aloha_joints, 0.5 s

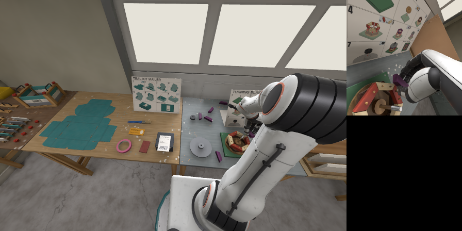R joints 23 15 121 -74 42 70, 494 -311 129, -23 -14 -96, 52 -86 0, 17, tips 22 48 176, 33 87 178, 9 86 178, -14 60 80, -31 60 72. Torso joints 576. Base. Camera 18 163 799, 65 6 -76, 9 -100 0
[0.401, 0.266, 2.115, -1.284, 0.735, 1.219, 0.13, 0.022, 0.048, 0.176, 0.033, 0.087, 0.178, 0.009, 0.086, 0.178, -0.014, 0.060, 0.080, -0.031, 0.060, 0.072, 0.576, 0.000, 0.000, 0.000]

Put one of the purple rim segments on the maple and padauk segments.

[0.381, 0.275, 2.125, -1.327, 0.769, 1.281, 0.02, 0.022, 0.055, 0.174, 0.033, 0.083, 0.176, 0.009, 0.082, 0.176, -0.015, 0.061, 0.079, -0.030, 0.059, 0.072, 0.576, 0.000, 0.000, 0.000]
